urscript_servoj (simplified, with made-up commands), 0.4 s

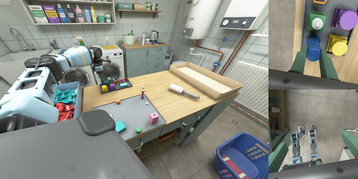R joints 143 42 -72 109 -58 114 -103, 386 -193 343, 0 0 -100, 0 -100 0, 110. L joints 137 82 -113 62 94 -88 -46, 416 715 86, 1 0 -100, -42 -91 -1, 26. Torso joints 395. Base. Head 47 38. Camera 175 61 472, 54 58 -62, 73 -68 0
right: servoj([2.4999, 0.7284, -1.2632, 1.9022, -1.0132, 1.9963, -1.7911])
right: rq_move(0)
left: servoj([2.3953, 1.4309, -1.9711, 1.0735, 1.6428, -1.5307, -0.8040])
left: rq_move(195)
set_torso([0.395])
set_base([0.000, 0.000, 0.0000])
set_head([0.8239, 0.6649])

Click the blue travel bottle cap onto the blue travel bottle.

right: servoj([2.5019, 0.7297, -1.2616, 1.9028, -1.0114, 1.9975, -1.7906])
left: servoj([2.3911, 1.4378, -1.9587, 1.0822, 1.6374, -1.5353, -0.8020])
left: rq_move(252)
set_base([0.000, 0.000, -0.0003])
